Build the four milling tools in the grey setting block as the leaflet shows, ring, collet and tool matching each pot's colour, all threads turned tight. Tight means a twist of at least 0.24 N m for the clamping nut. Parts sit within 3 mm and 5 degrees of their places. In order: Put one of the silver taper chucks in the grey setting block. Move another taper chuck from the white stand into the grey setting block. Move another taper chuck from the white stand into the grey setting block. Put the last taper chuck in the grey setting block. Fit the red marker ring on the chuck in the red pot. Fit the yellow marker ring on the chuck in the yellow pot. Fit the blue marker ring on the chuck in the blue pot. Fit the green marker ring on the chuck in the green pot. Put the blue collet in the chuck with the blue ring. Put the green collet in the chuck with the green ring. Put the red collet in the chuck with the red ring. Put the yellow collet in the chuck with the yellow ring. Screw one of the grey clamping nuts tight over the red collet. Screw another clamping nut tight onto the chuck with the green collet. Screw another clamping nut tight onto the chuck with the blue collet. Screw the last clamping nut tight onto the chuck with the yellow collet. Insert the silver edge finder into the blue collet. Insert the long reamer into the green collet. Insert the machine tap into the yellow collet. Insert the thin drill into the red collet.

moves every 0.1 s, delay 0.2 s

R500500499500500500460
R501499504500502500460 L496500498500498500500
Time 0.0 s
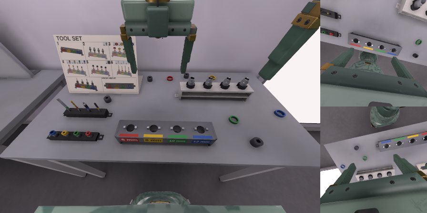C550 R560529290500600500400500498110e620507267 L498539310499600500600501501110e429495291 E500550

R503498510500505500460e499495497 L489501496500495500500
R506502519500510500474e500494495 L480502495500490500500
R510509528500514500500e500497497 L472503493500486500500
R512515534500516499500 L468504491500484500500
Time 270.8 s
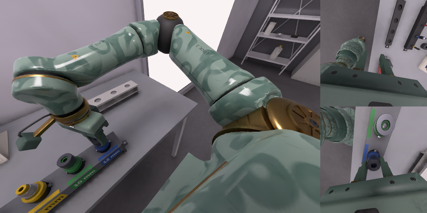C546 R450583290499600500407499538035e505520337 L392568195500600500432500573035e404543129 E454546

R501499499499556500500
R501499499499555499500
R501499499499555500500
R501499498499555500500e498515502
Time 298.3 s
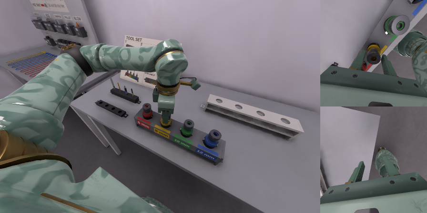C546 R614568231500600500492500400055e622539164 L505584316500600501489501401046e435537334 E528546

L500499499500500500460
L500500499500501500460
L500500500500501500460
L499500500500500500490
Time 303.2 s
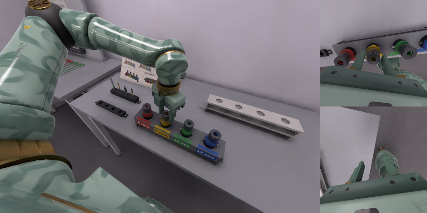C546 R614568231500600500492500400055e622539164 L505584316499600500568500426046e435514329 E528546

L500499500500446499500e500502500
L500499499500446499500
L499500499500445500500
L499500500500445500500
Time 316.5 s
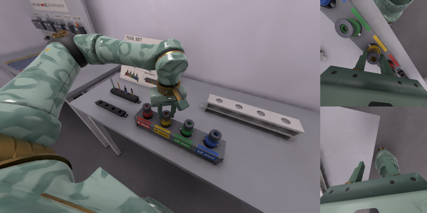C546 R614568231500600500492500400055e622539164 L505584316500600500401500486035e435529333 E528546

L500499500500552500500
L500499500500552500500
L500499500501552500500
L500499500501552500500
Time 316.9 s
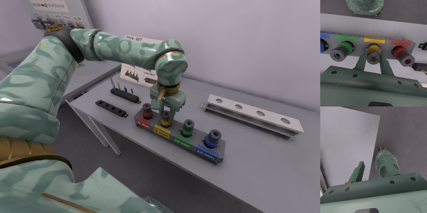C546 R614568231500600500492500400055e622539164 L505584316500600500426500567035e434525332 E528546

L500499500500552500500
L500499500500553500500
L500498500501553500500
L500498500501553500500
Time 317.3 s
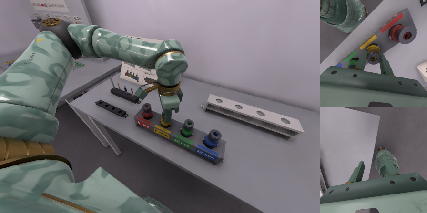C546 R614568231500600500492500400055e622539164 L505584316500600500493500600035e435522331 E528546

L500498500500552500500
L500498500500553500500
L500498500501553499500
L500499500500553499500e499491497
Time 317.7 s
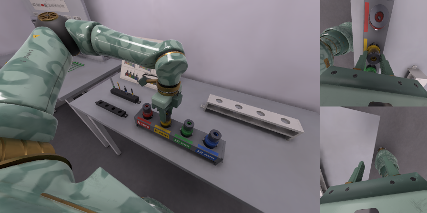C546 R614568231500600500492500400055e622539164 L505584316499600500565500576035e435519331 E528546

L500499500500553500500
L500499500501551500500
L500499500501541500500
L500500500500529500500
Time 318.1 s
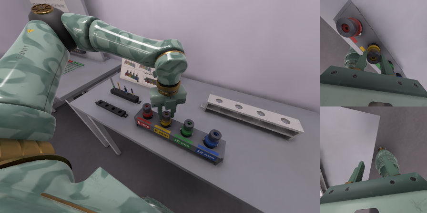C546 R614568231500600500492500400055e622539164 L505584316499600500600501509035e435516330 E528546

L500500500500517500500
hold
hold
hold
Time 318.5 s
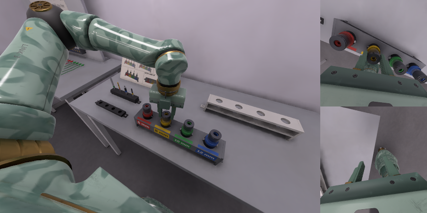C546 R614568231500600500492500400055e622539164 L505584316500600500597501474035e435515329 E528546

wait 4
L500501499500501500520
hold
hold
hold
L499499500
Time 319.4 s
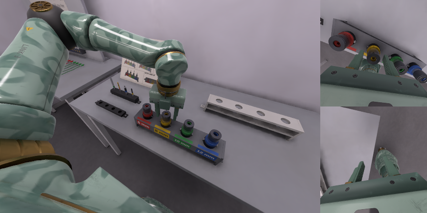C546 R614568231500600500492500400055e622539164 L505584316500600500596501473055e435515329 E528546

hold
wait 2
L500490499
L498481501500499500473
L491476509500494500500
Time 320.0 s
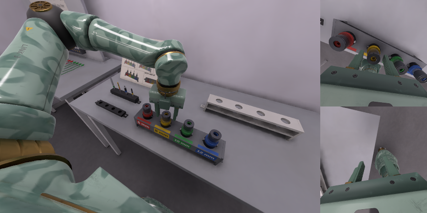C546 R614568231500600500492500400055e622539164 L505584316500600500596501473055e435515329 E528546

L482476519500489500500
L471481529500486500500
L466490535500484500500
L466497537500483500500
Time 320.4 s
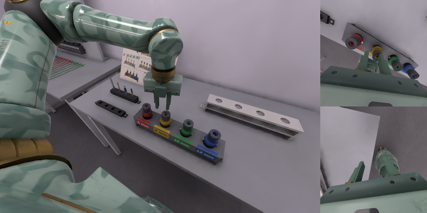C546 R614568231500600501492501400055e622539164 L500574322500600500599500483028e429511327 E528546

L466500537501483500500
L464502538501483501500
L463503538500483501500
L464505539500483501500
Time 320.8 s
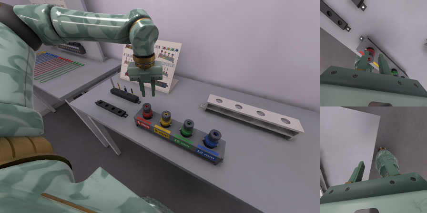C546 R614568231500600501492500400055e622539164 L485573337501600500600499508028e415514323 E528546

L465506538501483501500
L464507538501483501500e487505494
L464508538501483500500
L464509538501483500500
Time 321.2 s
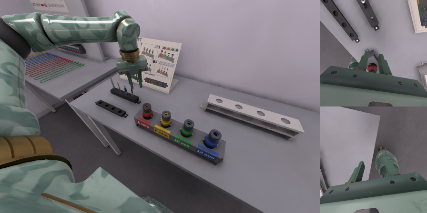C546 R614568231500600501492500400055e622539164 L470575353500600500595500533028e406519320 E528546

L465511537500483501500
L468512535500484501500
L472513531501486501500
L479513522501489501500
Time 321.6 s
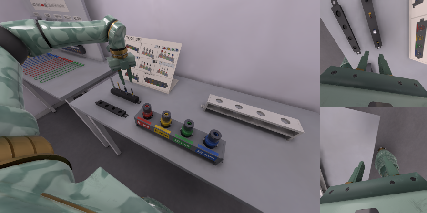C546 R614568231500600501492501400055e622539164 L455579369500600499583500555028e403521319 E528546

L487512513501493501500
L494508506
L498502502501499500500
L500500500
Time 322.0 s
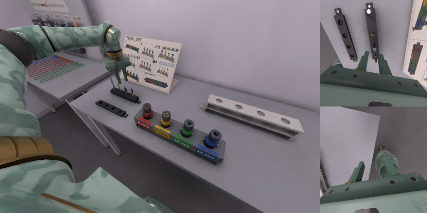C546 R614568231500600500492500400055e622539164 L448584377500600500575500566028e403524320 E528546

hold
hold
hold
L500508500
L500517500500500501500
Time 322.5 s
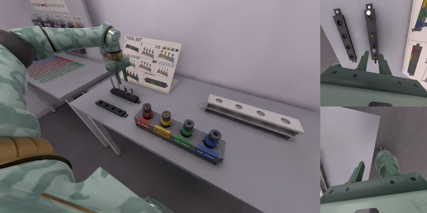C546 R614568231500600500492500400055e622539164 L448584377500600500575500566028e403525320 E528546

L500523500
L500525500500500500500
L500522500
L500517500
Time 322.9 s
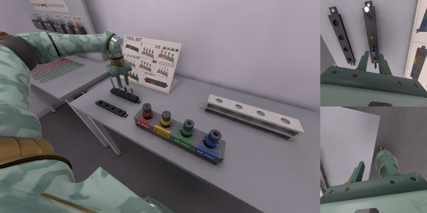C546 R614568231500600500492500400055e622539164 L448590378499600500575501566028e403527321 E528546

L500510499
L500505499
hold
hold
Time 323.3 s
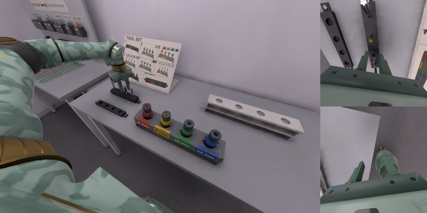C546 R614568231500600500492500400055e622539164 L448599377499600500575501566028e404530322 E528546

L500499500500500500472
hold
hold
hold
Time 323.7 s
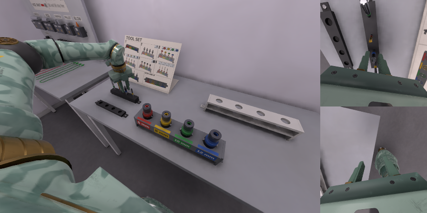C546 R614568231500600500492500400055e622539164 L448599378499600500575500566024e404530322 E528546

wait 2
L500490500
L500479500
L501467498
L503458497
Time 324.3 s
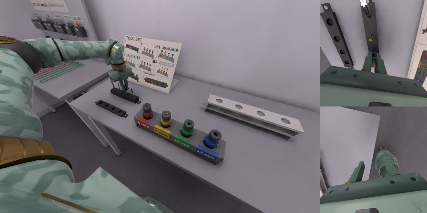C546 R614568231500600500492500400055e622539164 L448597378499600500575500566011e404530321 E528546

L508452493500501500500
L514451488e504477496
L522456481499501500500e507477497
L528461475499501500500
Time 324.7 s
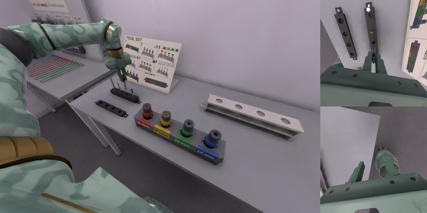C546 R614568231500600500492500400055e622539164 L449581376500600501575500566011e403524320 E528546

L532469472500501500500
L535474470500501500500
L537479467
L538484466499502500500
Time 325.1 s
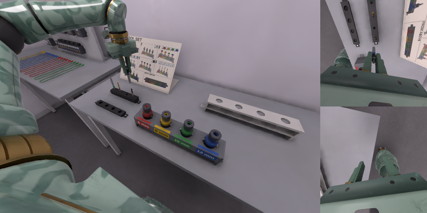C546 R614568231500600500492500400055e622539164 L462563365500600501576500565011e406515319 E528546

L539488466
L540490465
L541492464500501499500
L541494464
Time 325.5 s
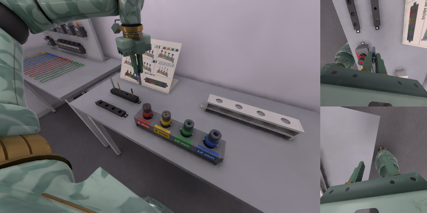C546 R614568231500600500492500400055e622539164 L479556351499600501577501563011e413510320 E528546

L540497465499501500500
L541499464499501500500
L541500464499501499500
L541500464500501499500e536492503
